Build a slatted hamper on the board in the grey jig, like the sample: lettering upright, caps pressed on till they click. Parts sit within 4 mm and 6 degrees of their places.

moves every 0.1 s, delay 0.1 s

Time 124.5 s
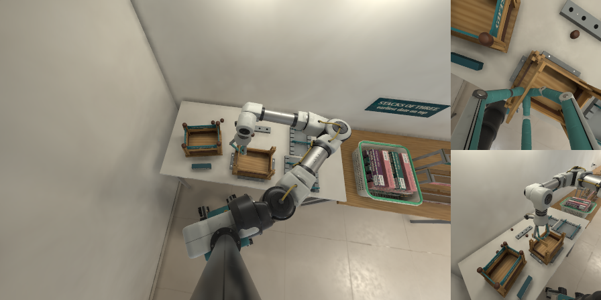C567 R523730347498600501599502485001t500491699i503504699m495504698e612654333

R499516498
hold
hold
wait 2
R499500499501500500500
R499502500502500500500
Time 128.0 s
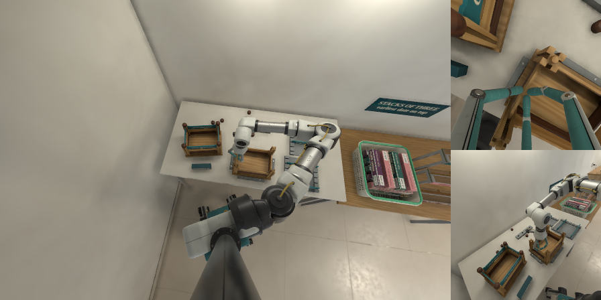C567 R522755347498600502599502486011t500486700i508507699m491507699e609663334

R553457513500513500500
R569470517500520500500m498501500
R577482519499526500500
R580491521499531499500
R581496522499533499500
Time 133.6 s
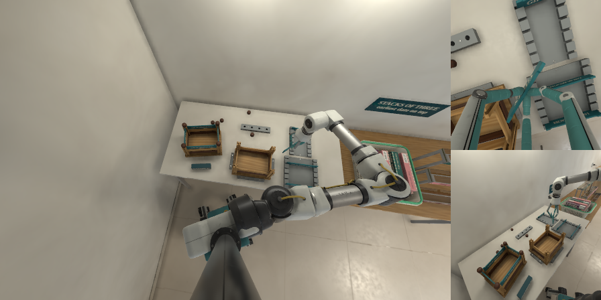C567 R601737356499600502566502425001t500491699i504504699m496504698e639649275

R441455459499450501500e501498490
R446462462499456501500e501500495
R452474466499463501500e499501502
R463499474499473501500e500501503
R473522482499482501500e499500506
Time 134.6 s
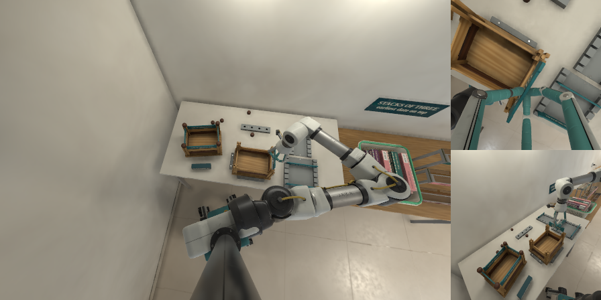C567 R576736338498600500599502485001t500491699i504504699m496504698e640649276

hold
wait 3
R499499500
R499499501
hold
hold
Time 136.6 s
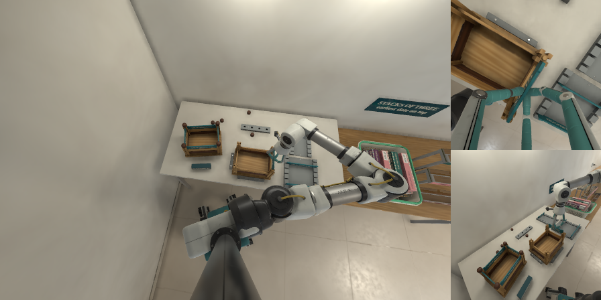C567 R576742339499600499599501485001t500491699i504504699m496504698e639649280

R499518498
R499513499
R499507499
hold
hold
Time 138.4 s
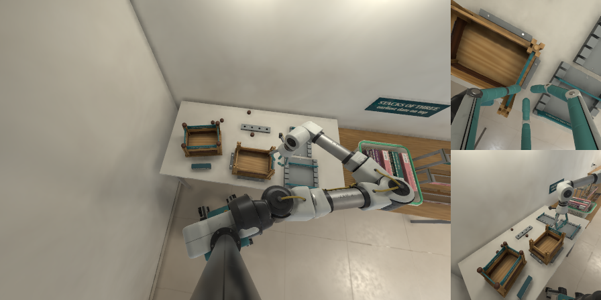C567 R582741334498600499597501476021t500483700i514509700m486509699e640648270

R550512461500546499500e494489429
R549513461500549499500e490492433
R549513461500550499500e487493438
R549513461500550499500e484495444
R549514462500549499500e483498449
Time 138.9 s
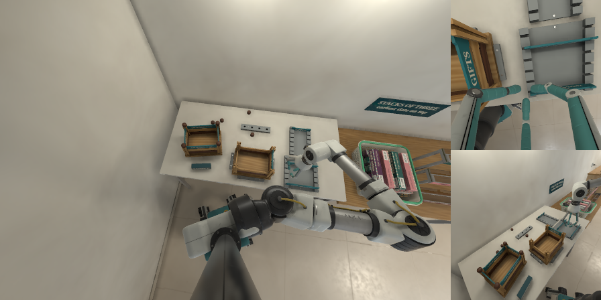C567 R603746319499600500563501423022t500483699i515509700m486509700e637644242

R548518463499548499500e484501456
R542530469499546499500e490504472
R533543475499541499500e498500494
R521549484500529499500e504504510
R511547491500516499500
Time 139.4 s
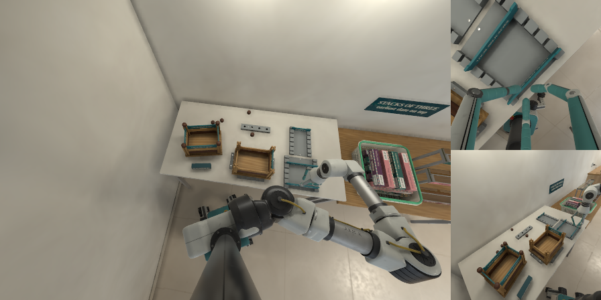C567 R622756306499600500500500400022t500483699i515509700m486509700e632643226

R503538497500507500500
R500528499
R499516500
R498507501
hold
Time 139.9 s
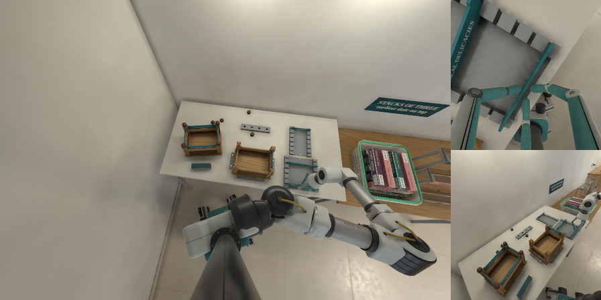C567 R625772303499600500485500401022t500483699i515509700m486509700e634646231

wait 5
R499499501
hold
hold
R499500501500500499500t500505500i496497500m504497500
R499501502
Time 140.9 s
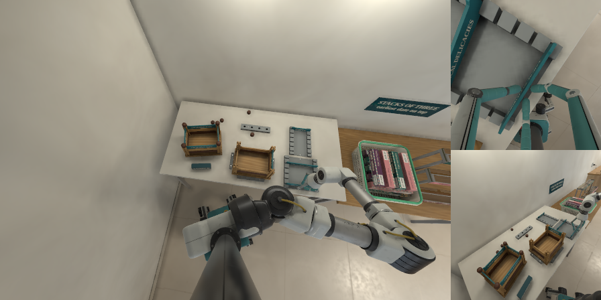C567 R625773303500600500485500401019t500484699i514508700m486508700e634646232

Rt500505500i495497500m504497500
Rt500505500i495498500m505497500
Rt500505500i495498500
Rt500499500i495497500m501500500
Ri495496499m499500499
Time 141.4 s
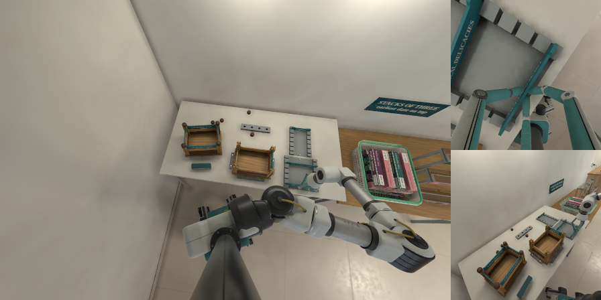C567 R625773304500600500485500401007t500489700i508506700m492506700e634646232

Rt500502499i498498499m502498499
Rt500510497i493495496m509494496
R499498500t500516495i486490493m517490493
R499492500t500519493i480487490m520487491
R499483500i481487490e498496496
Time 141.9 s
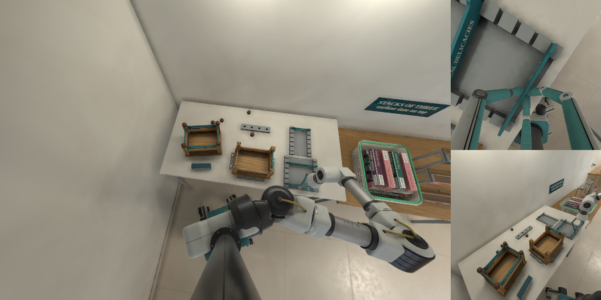C567 R625773303500600500485500401002t500490699i504504699m495504698e634646232

R498470500e495491489
R497457500m517488491e493485486
R495442501e490479482
R491430502e488476481
R481428505e489477484
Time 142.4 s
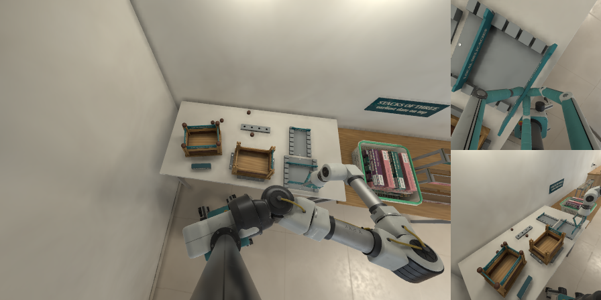C567 R624758304500600500485500401001t500490699i504504699m496504698e632641227

R470433507e492480491
R454448511500500500500e499486505
R442463515e507492520
R431474519e515497535
R426478520500500500500e520503545
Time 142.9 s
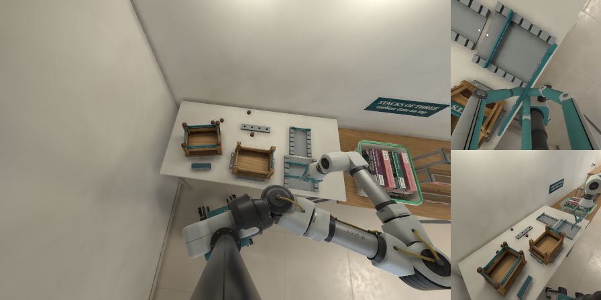C567 R609734308501600501485501401001t500490699i504504699m496504698e629633224

R427480520e521508555
R431481521
R432481524
R430481527501500501500
R426480526
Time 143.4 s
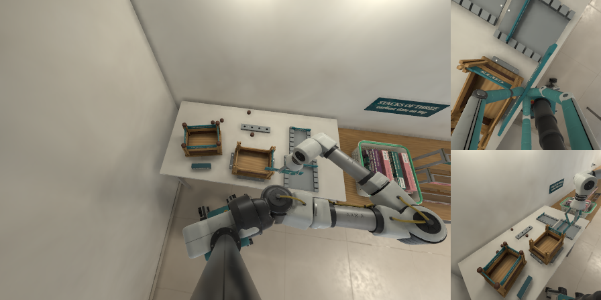C567 R580726317501600501485501401001t500490699i504504699m496504698e638635249

R424481522
R427486514i483487490m517487491
R435497508
R450518503
R465537501
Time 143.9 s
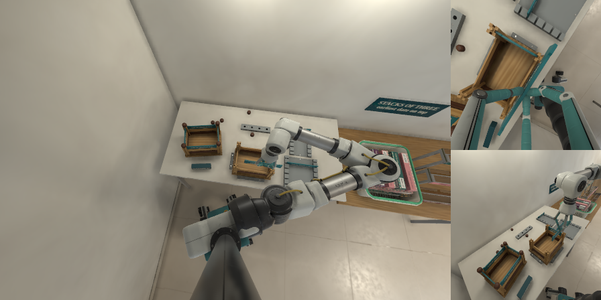C567 R551721324501600502485502401001t500490699i504504699m496504698e636647293

R481543499
R491538498
R497523498
hold
R499502499501500500500
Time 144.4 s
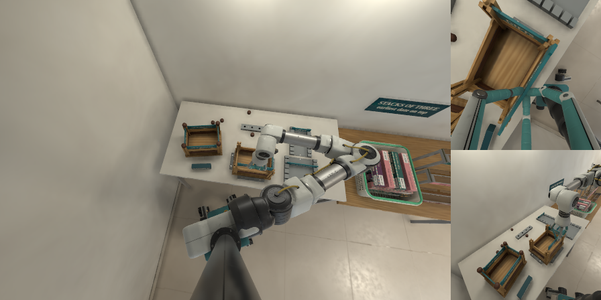C567 R545736324500600502485502401001t500490699i504504699m496504698e631655307

hold
R499499498
hold
Ri483486491
R499499498
R499499497
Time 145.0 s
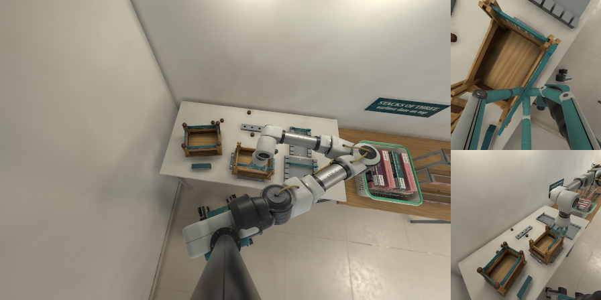C567 R545736324500600502485502401001t500490699i504504699m496504698e631655306

hold
hold
R499499498m516487492
hold
hold
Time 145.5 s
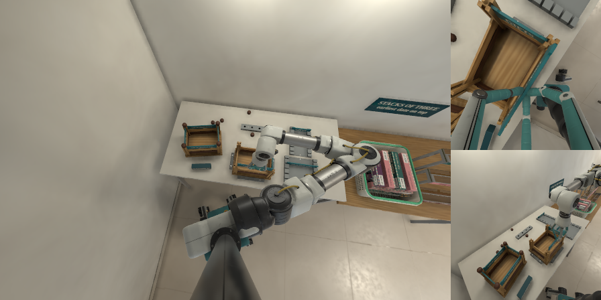C567 R545737324500600502485502401001t500490699i504504699m496504698e631655306

R500500498501500500500
R500501498502500500500
R500502498
R500504498
R499507498
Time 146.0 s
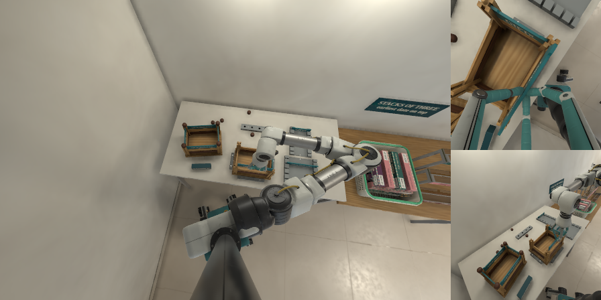C567 R545737324500600504485504401001t500490699i504504699m495504698e631654306

R499510498
R499514499
R499516499
R499520499
R499521498
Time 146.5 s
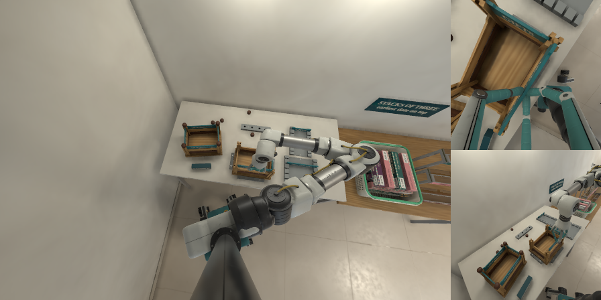C567 R545743323500600504485504401001t500490699i504504699m495504698e631656306

R499519498
R499513498t501518493i484486492m516486492
R499507499
hold
hold
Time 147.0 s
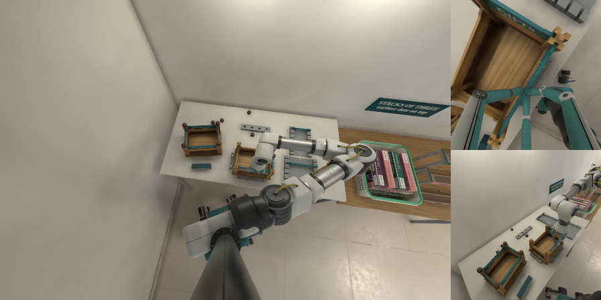C567 R545749323500600504485504401001t500490699i504504699m496504699e630658307

hold
Rt501514495i488489494m512489494
R499498499t500505498i496496498m504496498
Rt500499500i501500500m499500500
R499497498t500499500i501501500m499501500
R499492498t500499500i501501500m499501500
R500485498t500498500i502501500m498501500
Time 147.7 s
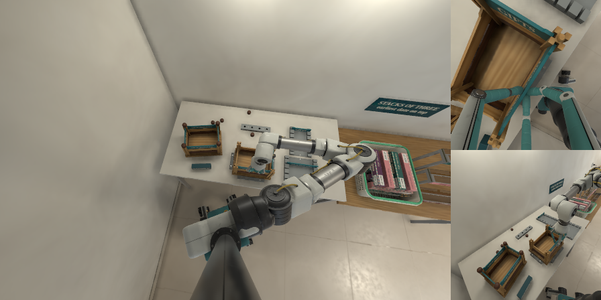C567 R545749323500600504485504401005t500488700i505505699m494505699e630658307

R503473499t500495500i507503500m494503500
R510464500t500494500i509504500m492503500
R526468503t500497500
R544480506i503501500e523467433
R561494509499500500500t500501500
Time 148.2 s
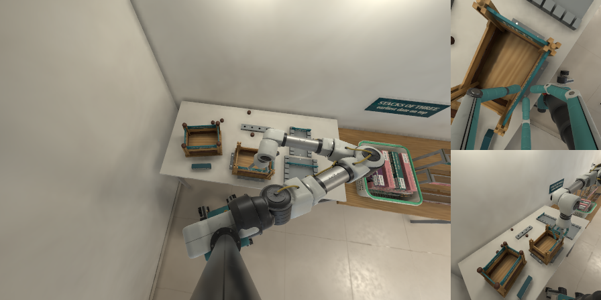C567 R549739324500600504485504401021t500482700i514509699m486508699e633652301

R571503511
R576507512499500500500
R577509512e503470436
R578509512499500500500e500478448
R578510512e498484459
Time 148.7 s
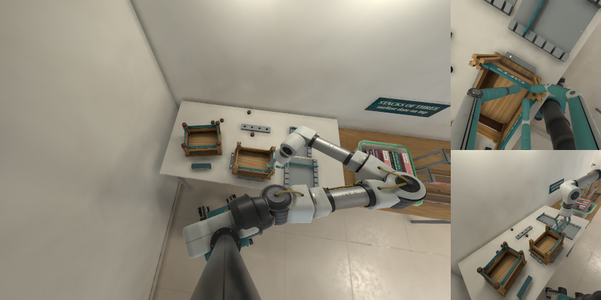C567 R577739329500600502485502401022t500483700i515509699m486508699e639637271

R578511512e497489470
R577513513500500499500e498495480
R575518512499500499500e500501491
R572526512e502507500
R562540510
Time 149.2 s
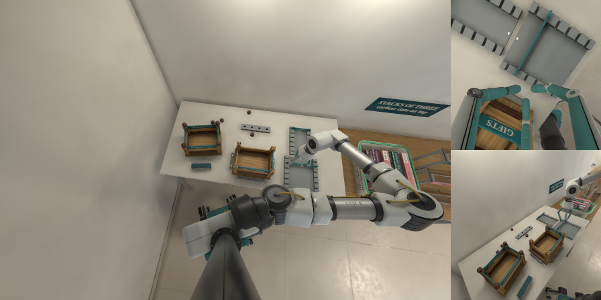C567 R610745335500600501485501401022t500483700i515509699m486508699e638633259

R551551508
R534554505
R519550503
R506539501
R501529500
